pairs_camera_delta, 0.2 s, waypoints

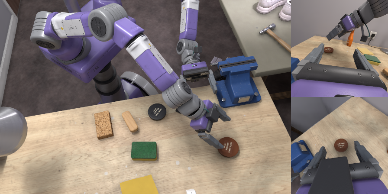R 256 116 828, 72 56 41, -37 81 -45, 94. L 206 -18 918, 14 84 -53, -98 17 1, 94. Camera 920, -10 -52 -85

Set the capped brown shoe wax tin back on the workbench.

done
